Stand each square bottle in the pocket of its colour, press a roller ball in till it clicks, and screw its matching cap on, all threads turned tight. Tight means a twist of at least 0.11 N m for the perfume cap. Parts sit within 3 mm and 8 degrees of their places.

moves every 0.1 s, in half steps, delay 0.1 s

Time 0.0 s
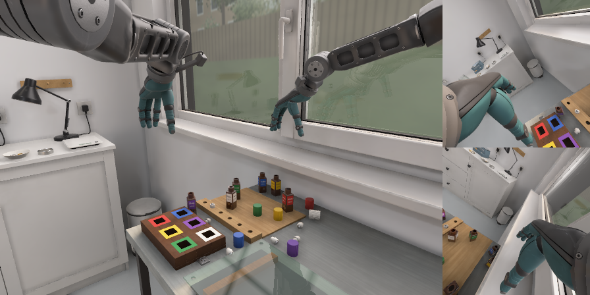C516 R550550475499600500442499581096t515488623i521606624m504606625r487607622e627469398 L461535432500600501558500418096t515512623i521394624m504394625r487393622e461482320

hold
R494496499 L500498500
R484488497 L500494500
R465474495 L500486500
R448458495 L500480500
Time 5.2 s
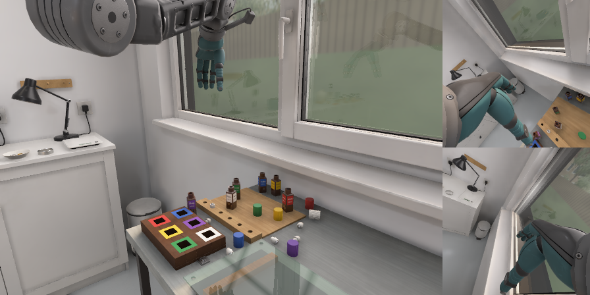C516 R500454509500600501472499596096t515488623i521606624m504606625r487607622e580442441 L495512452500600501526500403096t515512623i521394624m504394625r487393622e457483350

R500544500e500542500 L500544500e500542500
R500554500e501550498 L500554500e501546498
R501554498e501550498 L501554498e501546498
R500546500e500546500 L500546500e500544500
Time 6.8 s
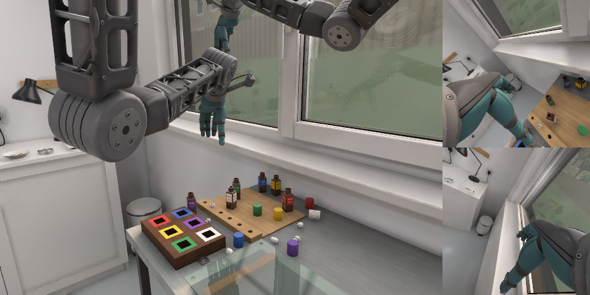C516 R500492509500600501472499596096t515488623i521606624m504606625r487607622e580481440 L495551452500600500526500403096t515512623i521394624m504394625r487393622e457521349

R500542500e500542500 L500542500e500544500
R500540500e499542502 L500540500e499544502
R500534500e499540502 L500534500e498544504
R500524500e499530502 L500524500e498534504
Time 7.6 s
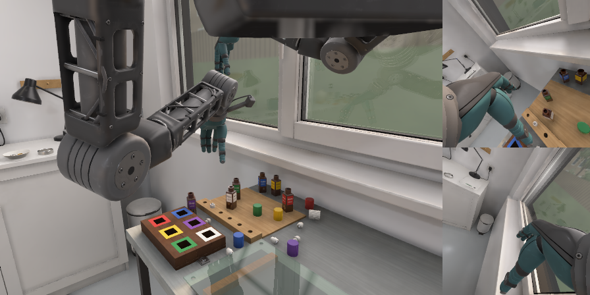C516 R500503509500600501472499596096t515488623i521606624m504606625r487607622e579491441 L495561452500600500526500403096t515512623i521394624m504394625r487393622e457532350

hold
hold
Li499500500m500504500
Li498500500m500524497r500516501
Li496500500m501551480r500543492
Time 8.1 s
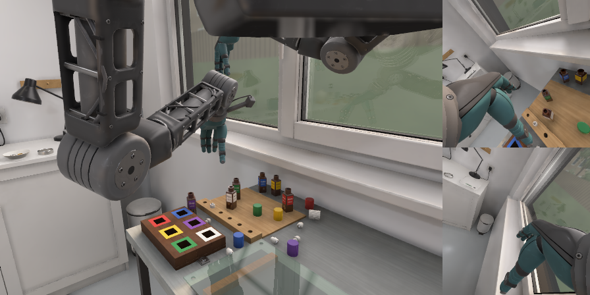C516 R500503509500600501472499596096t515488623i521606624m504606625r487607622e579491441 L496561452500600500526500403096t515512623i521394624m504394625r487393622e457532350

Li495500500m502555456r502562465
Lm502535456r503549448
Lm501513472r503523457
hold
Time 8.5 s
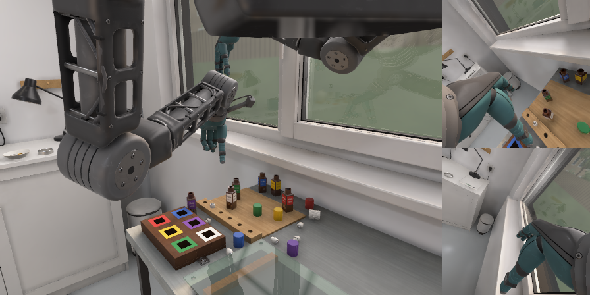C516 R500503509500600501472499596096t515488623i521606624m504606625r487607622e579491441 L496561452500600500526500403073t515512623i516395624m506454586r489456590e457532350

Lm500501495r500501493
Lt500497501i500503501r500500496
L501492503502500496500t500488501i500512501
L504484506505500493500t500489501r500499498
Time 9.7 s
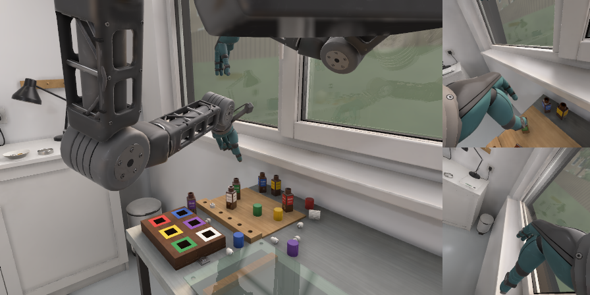C516 R501503509500600501472499596096t515488623i521606624m504606625r487607622e579491441 L514570472540590520523512403026t515482624i516426626m506456574r490460566e456529360

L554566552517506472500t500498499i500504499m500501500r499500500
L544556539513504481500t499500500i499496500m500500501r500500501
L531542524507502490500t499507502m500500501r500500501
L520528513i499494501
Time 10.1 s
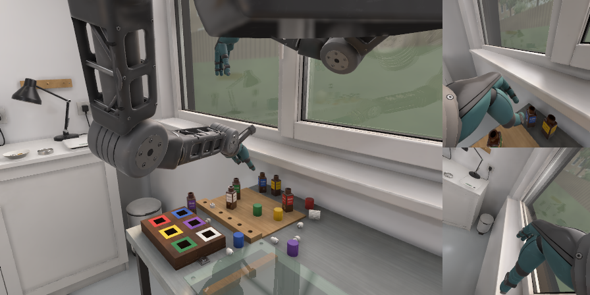C516 R501503509500600501472499596096t515488623i521606624m504606625r487607622e579491441 L525582482555579527522517404020t515478624i516430625m506457574r490460566e464528367

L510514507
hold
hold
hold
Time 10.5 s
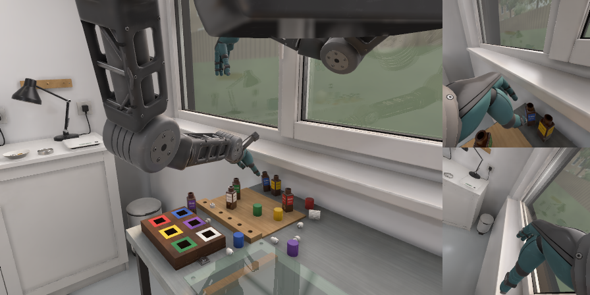C516 R501503509500600501472499596096t515488623i521606624m504606625r487607622e579491441 L527585483556579527522517404024t515480625i515426625m506457574r490460566e466528368

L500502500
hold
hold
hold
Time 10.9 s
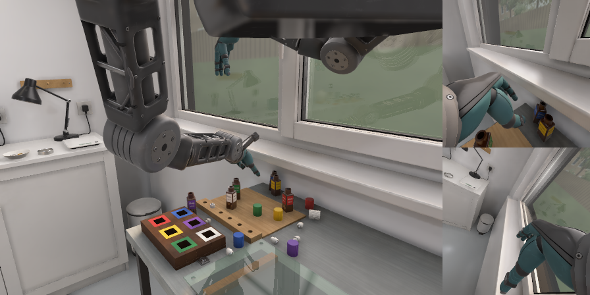C516 R501503509500600501472499596096t515488623i521606624m504606625r487607622e579491441 L527585483556579527522517404024t515480625i515426625m506457574r490460566e466528368

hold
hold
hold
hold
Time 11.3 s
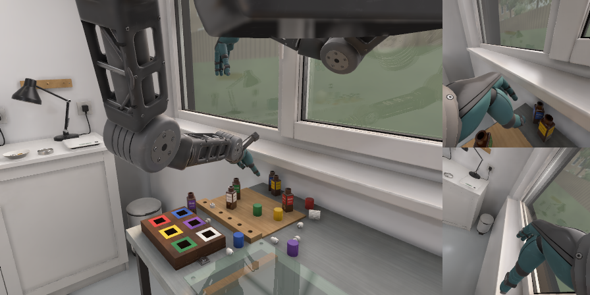C516 R501503509500600501472499596096t515488623i521606624m504606625r487607622e579491441 L527585483556579527522517404024t515480625i515426625m506457574r490460566e466528368

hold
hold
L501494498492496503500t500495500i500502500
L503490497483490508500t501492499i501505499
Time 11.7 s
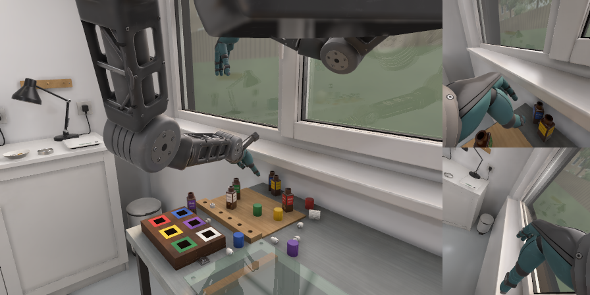C516 R501503509500600501472499596096t515488623i521606624m504606625r487607622e579491441 L527585483556579527522517404024t515480625i515426625m506457574r490460566e466528368

L511484496467482516500t502476494i502521495m500500498r500500498
L519486491449478521500t501492498i501507499m500500499r500500499e530480546
L527482483437472520500t502477492i503522493m500500498r500500498e519458581
L529482473436464516500t499512503i499490503m500500501r500500501e511448590
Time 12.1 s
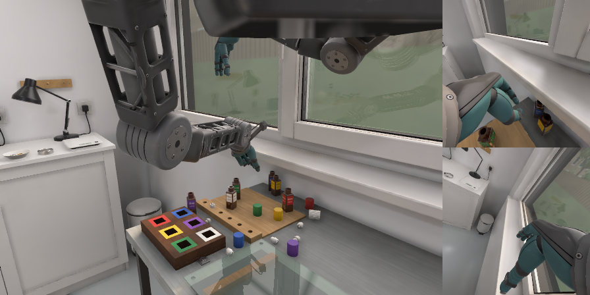C516 R501503508500600501472499596096t515488623i521606624m504606625r487607622e579491441 L529583481543590510534494406001t516464621i517440623m506457573r490460565e472525376

L527488464480456496500e482480531
L526500457529452478500m500500502e465526454
L518514453554460471500i499495501e475546413
L518512469554472476500
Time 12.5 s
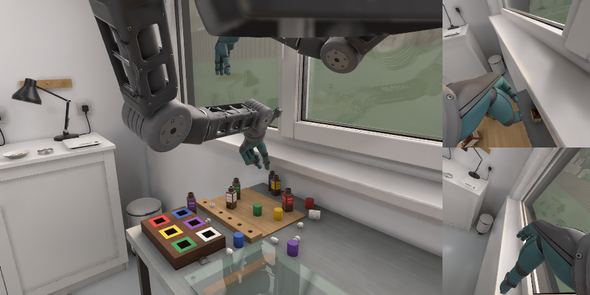C516 R501503509500600501472499596096t515488623i521606624m504606625r487607622e579491441 L533581475544589513557484419014t515473624i516432625m506457574r490460566e469524377

L516508489542484484500t500501500
L512506497528494491500
hold
L503504499504500500500
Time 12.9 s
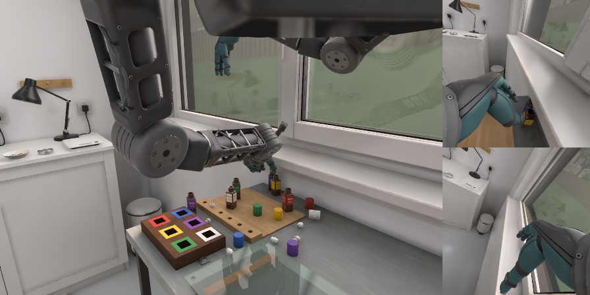C516 R501503509500600501472499596096t515488623i521606624m504606625r487607622e579491441 L537582472551574544566499425016t515475624i516431626m506457574r490460566e469529365

hold
hold
hold
L508506508500498500500
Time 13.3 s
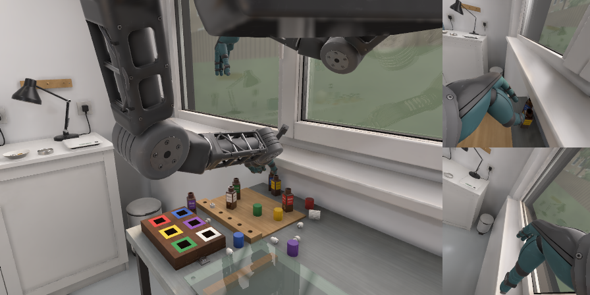C516 R500503509500600501472499596096t515488623i521606624m504606625r487607622e579491441 L537582472551573546566500425017t515475624i516431626m506457574r490460566e470530365

L519514517500496500500
L530526526500494500500e534484541
L534536528e533474558
L524534526e529474552
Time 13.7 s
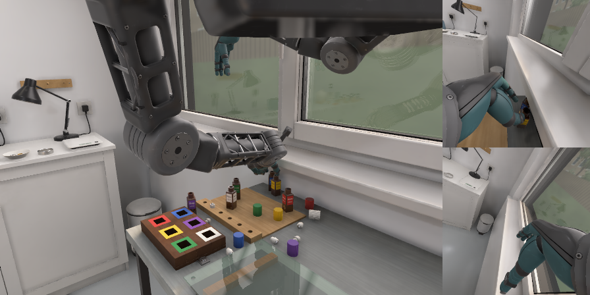C516 R501503508500600501472499596096t515488623i521606624m504606625r487607622e579491441 L542586476550573547569500427017t515475624i516431626m506457574r490460566e476527372

L516524518e524480535
L508514508e514490517
Le504498506
hold
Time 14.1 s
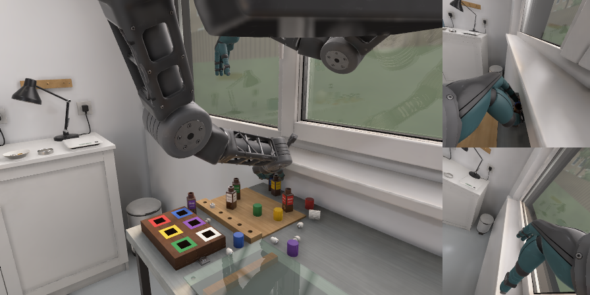C516 R501503509500600501472499596096t515488623i521606624m504606625r487607622e579491441 L544591479550573547569500427017t515475624i516431626m506457574r490460566e479524376

hold
hold
Lt500496500i500505500
L500500500500498500500e497496507
Lt500496500i500505500e493494512
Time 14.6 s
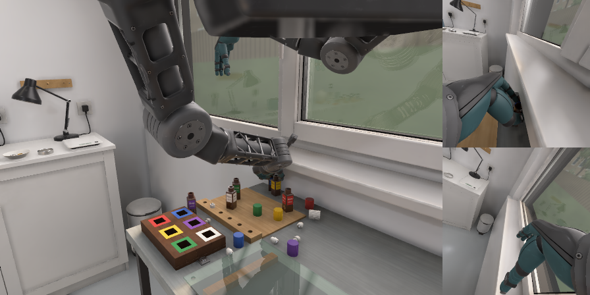C516 R500503509500600501472499596096t515488623i521606624m504606625r487607622e579491441 L544591479550573547569500427014t515474624i516433626m506457574r490460566e479524376

L500500500500500500500t500496500i500506500
L500500500t500496500i500506500
Li500506500
Lt500496500
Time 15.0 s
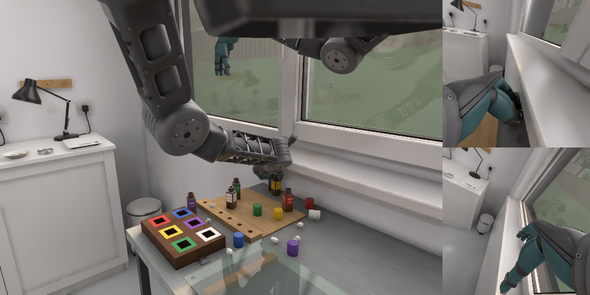C516 R500503509500600501472499596096t515488623i521606624m504606625r487607622e579491441 L544591479550573547569500428006t515469624i516439626m506457574r490460566e478523378

L498500499t500497499i501505498
L493496490t501491497i502510496m500500497r500500498
L485490478t501486495i502514494r500500497
L474484460i502513495m500500497
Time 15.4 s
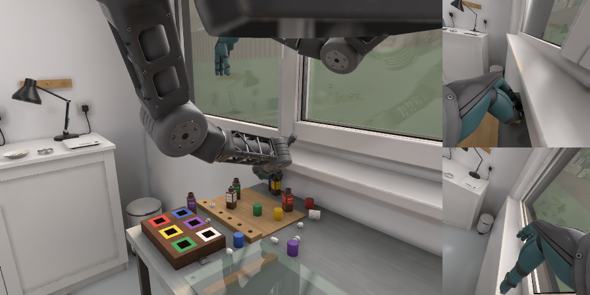C516 R501503509500600501472499596096t515488623i521606624m504606625r487607622e579491441 L543590477550573547569500428005t515469624i516442625m506456572r490460564e476525376

L462480442500498500500m500500497r500500497
L445472426500496500500m500500497r500500497
L431464417500494500500m500500497
L419456416500494500500m500500497r500500497
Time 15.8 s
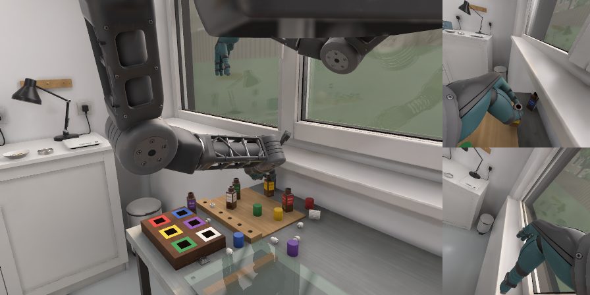C516 R501503509500600501472499596096t515488623i521606624m504606625r487607622e579491441 L532584463548573548571500430004t515468624i516442625m506456569r490460561e460529364

L414452418500494500500e404496425
L411452419501494498500t502487496m500500497r500499497e402486429
L410454421501494498500e404476430
L407456422500494500500m500500497r500499498e409468429
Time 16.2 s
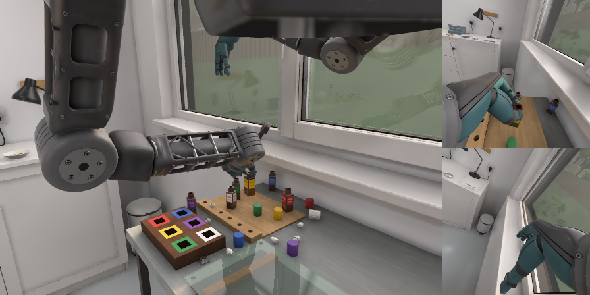C516 R500503509500600501472499596096t515488623i521606624m504606625r487607622e579491441 L514575447547573550574499433004t515468624i516442625m506456566r490459557e440527348

L406456426500494500500e411458430
L403458427502494501500e411448430
L400464425502494501500m500499498r500499499e413436429
L398472424500494500500e417426431
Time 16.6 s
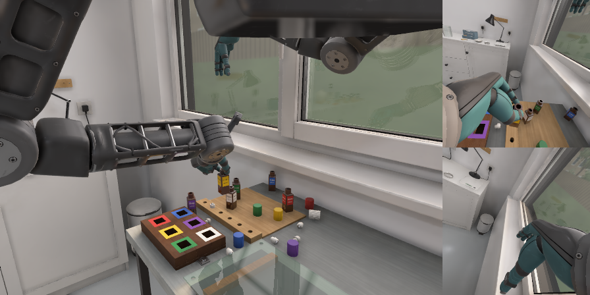C516 R501503509500600501472499596096t515488623i521606624m504606625r487607622e579491441 L496567433544573552576500435004t515468624i516442625m506456564r490458556e426520338

L396480428500494500500e422416435
L398496429500492500500e431412443
L401516432500492500500e445414452
L421544446500494500500e469444467
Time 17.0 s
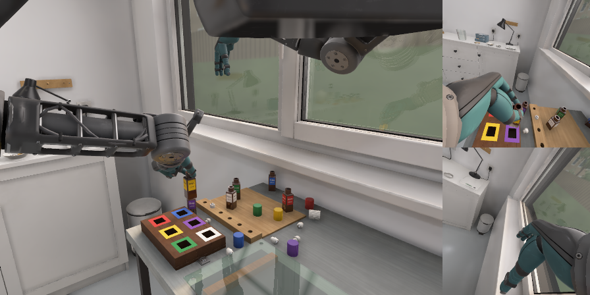C516 R500503509500600501472499596096t515488623i521606624m504606625r487607622e579491441 L474564418542573554580500439005t515468624i516442625m507455563r490457556e409503324

L444564464500496500500
L473564482
L488552493
L496536498
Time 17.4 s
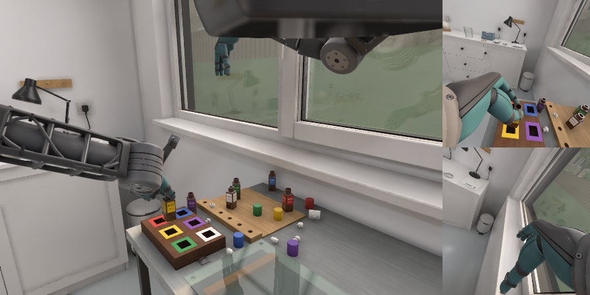C516 R501503509500600501472499596096t515488623i521606624m504606625r487607622e579491441 L464576412541573555581499441005t515468624i516442625m507455563r490457556e406496319

L500522500
L500510500
hold
hold
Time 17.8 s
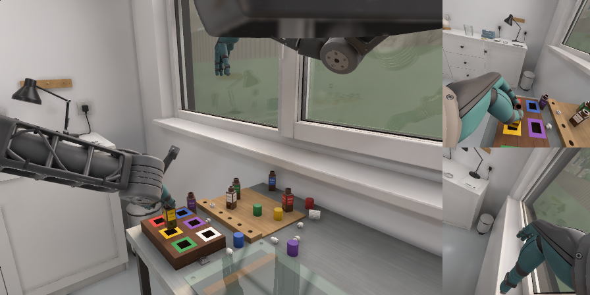C516 R501503509500600501472499596096t515488623i521606624m504606625r487607622e579491441 L464580412541573555581499441005t515468624i516442625m507455563r490457556e407499319

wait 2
L500502500
L499504497500498500500
L499508497
L498510499
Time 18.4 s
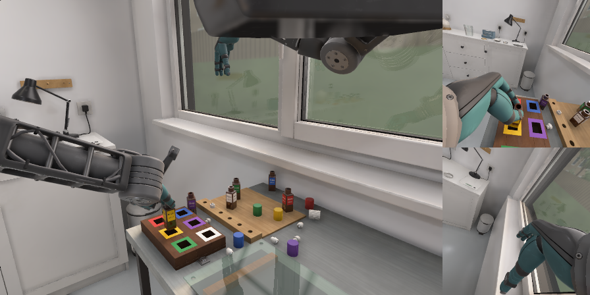C516 R500503509500600501472499596096t515488623i521606624m504606625r487607622e579491441 L464581412540573555581499442005t515468624i516442625m507455563r490457556e408499319

L500512500
L500514500
L501514498t503486496r500499500
L500512500
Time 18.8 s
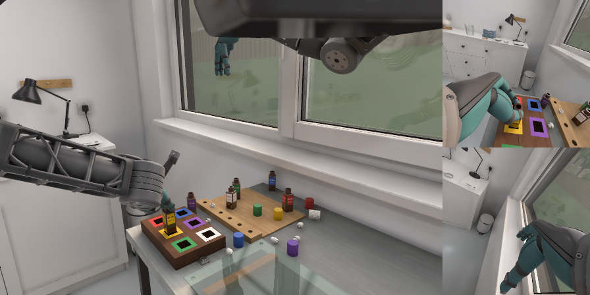C516 R500503509500600501472499596096t515488623i521606624m504606625r487607622e579491441 L464583411540573556581499442005t515468624i516442625m507455563r490457556e409501319

L500506500
hold
hold
hold
hold
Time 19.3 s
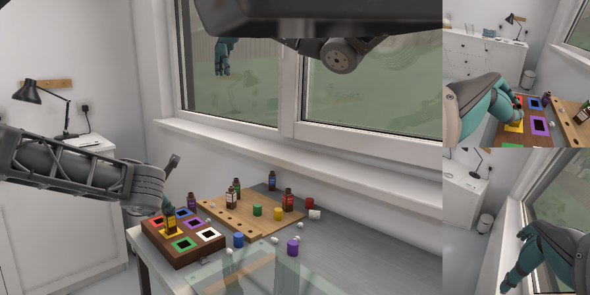C516 R500503509500600501472499596096t515488623i521606624m504606625r487607622e579491441 L464585411540573556581499442005t516468624i516442625m507455563r490457556e409501319

L500508500
L500516500
L500520500
L500520500
L500516500
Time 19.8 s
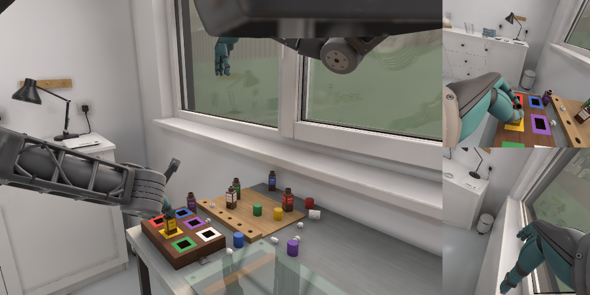C516 R501503509500600501472499596096t515488623i521606624m504606625r487607622e579491441 L464587411540573556581499442005t516468624i516442625m507455563r490457556e410503319

L500510500
hold
hold
hold
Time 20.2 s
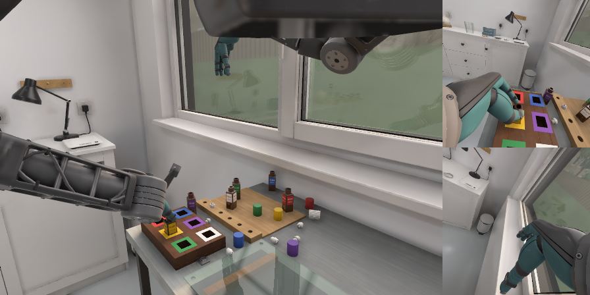C516 R500503509500600501472499596096t515488623i521606624m504606625r487607622e579491441 L464589412540573556581499442005t516468624i516442625m507455563r490457556e411504319

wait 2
Lt500493498i501506498
Lt499500500i500501500
Lt500502500i500498500
L500498500t501504500i500496500
L500488500t500510500i499488500m500500502r500501502
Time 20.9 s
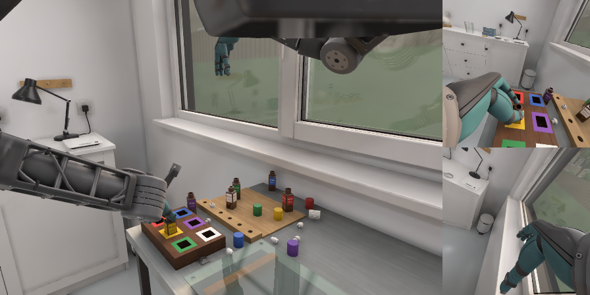C516 R501503509500600501472499596096t515488623i521606624m504606625r487607622e579491441 L464589412540573556581499442008t515470624i516440625m507455563r490457556e411504319

L502474501t500511500i499487500m500503504r500501505e488484503
L510456511503502499500t499507500m500500505r500501505e486484507
L524446526503504497500i500496500m500500506r500501505e489490510
L548448550504508495500m500500506r500501505e506514522
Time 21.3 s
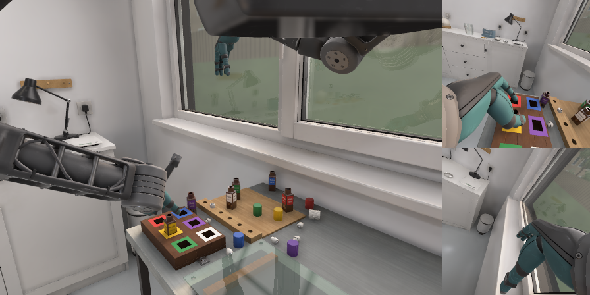C516 R500503509500600501472499596096t515488623i521606624m504606625r487607622e579491441 L465583413541572556581500441023t515480624i515427625m507456567r490458560e409502320

L570456570506508496500m500500506r500501504e522538534
L585466585506508496500m500500504r500501503e540558548
L590474590506508496500r500501502e549562558
L588482589504508495500e554560565
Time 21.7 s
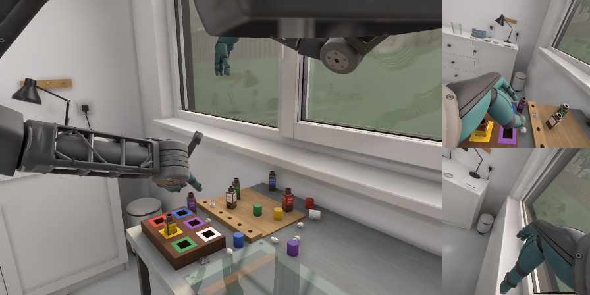C516 R501503509500600501472499596096t515488623i521606624m504606625r487607622e579491441 L482574430547568556577500436024t515480624i515426625m507456574r490459565e416511329

L587486591503506497500e561556570
L589490591503506497500e568552574
L591494592503506497500e571544577
L589502591504508495500e575536579
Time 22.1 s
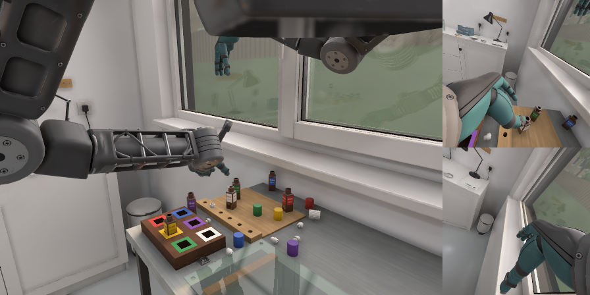C516 R501503509500600501472499596096t515488623i521606624m504606625r487607622e579491441 L501571448551566556574500433024t515480624i515426625m507456574r490460566e430522344

L589506591504508495500e577528578
L587512591504506495500e582522577
L588518589506506496500e586514577
L583530585506506496500e588506574
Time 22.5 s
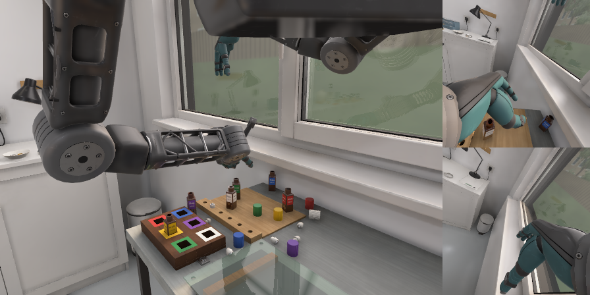C516 R500503509500600501472499596096t515488623i521606624m504606625r487607622e579491441 L518573465555563555571500430024t515480624i515426625m507456574r490460566e442526356

L575542577503508497500
L558550558
L538552538501502498500
L518546519
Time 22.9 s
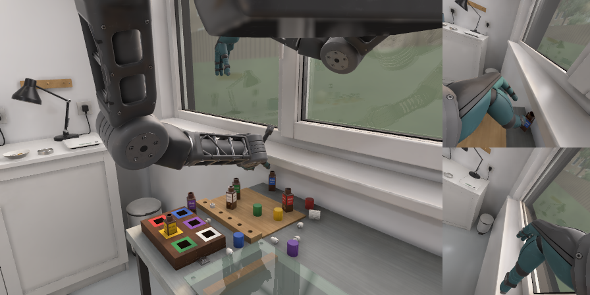C516 R501503509500600501472499596096t515488623i521606624m504606625r487607622e579491441 L532581479558560554568500427024t515480624i515426625m507456574r490460566e461527370

L506532507
L499516502500500500500
hold
hold
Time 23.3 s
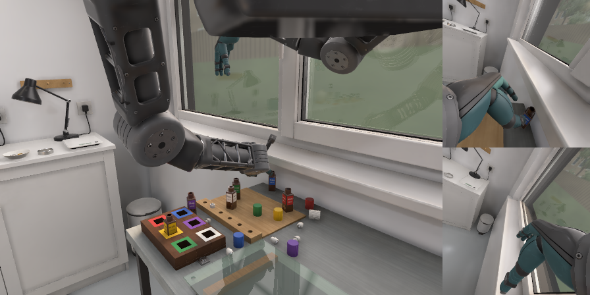C516 R500503509500600501472499596096t515488623i521606624m504606625r487607622e579491441 L534587481559560554568500427024t515480624i515426625m507456574r490460566e468526372

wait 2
L508506508500502500500t500495499i500505499
L518510519500506500500t502478495i503522494m500500498r500500498
L532514532t500493499i501508499m499500500r500500499e535476546
L539518537500504500500t502476493i503523493m500500498r500500498e546466560
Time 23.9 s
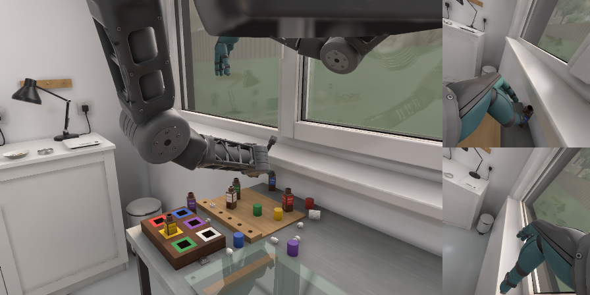C516 R501503509500600501472499596096t515488623i521606624m504606625r487607622e579491441 L536588483560560553566500425006t516468622i517439623m507456573r490460565e470526374

L533514534t499510503i498490503m500500502r500500501e549466552
L523510523e542476534
L510506511i498484504e523486517
hold
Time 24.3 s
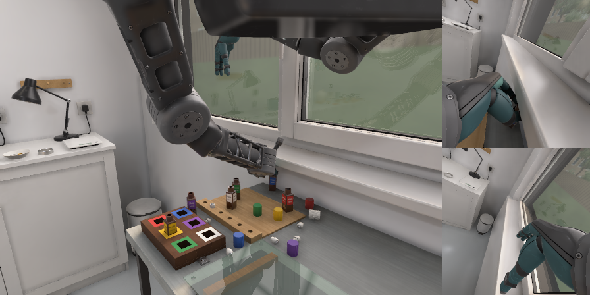C516 R501503509500600501472499596096t515488623i521606624m504606625r487607622e579491441 L543591489561560552565500424015t515474624i515433625m506456574r490460566e480519384

hold
hold
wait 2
Lt500494500i500505500
hold
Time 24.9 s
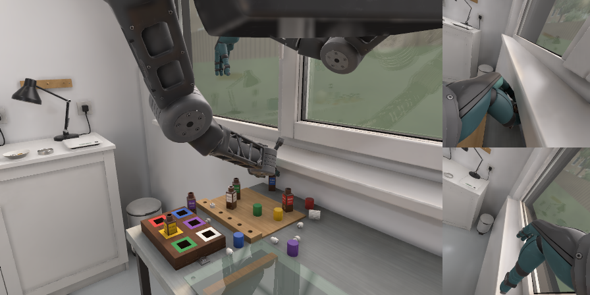C516 R500503509500600501472499596096t515488623i521606624m504606625r487607622e579491441 L543591489561560552565500424018t515476625i515431625m506456575r490460566e480519385

Lt500494500i500505500
Lt500495500i500505500
Lt500496500i500505500
Lt500495500i501505500
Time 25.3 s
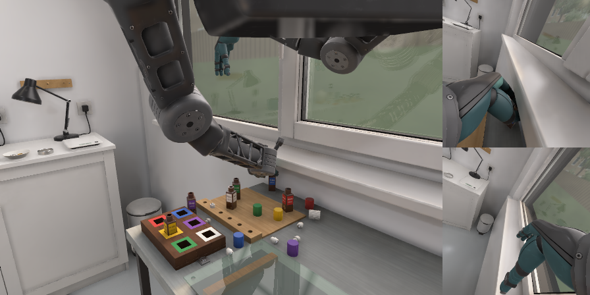C516 R500503509500600501472499596096t515488623i521606624m504606625r487607622e579491441 L543591489561560552565500424008t515469625i515437626m506456575r490460566e480519384

Lt500500499i501506500
L499500497t500496499i500504499
L492494492t501491497i501509497m500500498r500500498
L487490481500498500500i501507497m500500497r500500497e459510489
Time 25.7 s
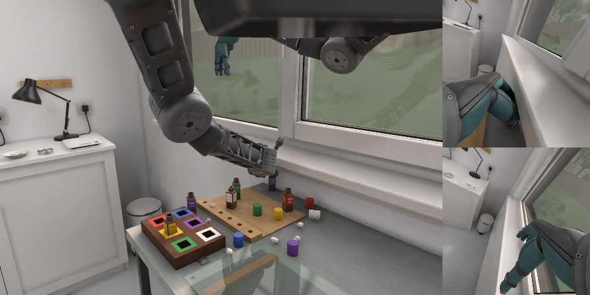C516 R501503509500600501472499596096t515488623i521606624m504606625r487607622e579491441 L543591489561560552565500424006t515469625i516439626m506456575r490460566e478519384

L473484462500494500500t501492498i501506498e439518475
L465474445500488500500m500500497r500500497e427524457
L450462430500480500500t501492498i501508498m500500497r500500497e421528441
L437450424500474500500t501491497i501509497m500500497e420524434
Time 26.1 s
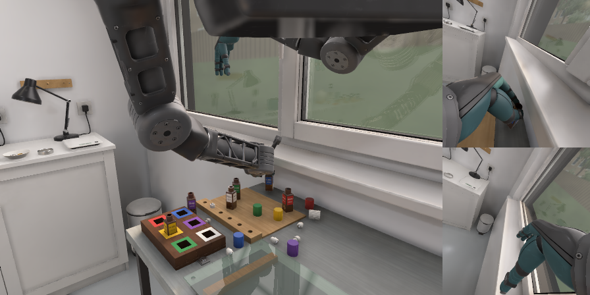C516 R500503509500600501472499596096t515488623i521606624m504606625r487607622e579491441 L538588482559560555568500427005t515467624i516439626m507456572r490460563e469523379

L426440426500472500500t502489497i502511496m500500497r500500497e422518433
L420434428501472498500t502488497i502512496m500500497e426510435
L416432433503472499500t502487496i502513496m500500497r500499497e432504437
L413434434502472501500t502486496m500500497e434498441
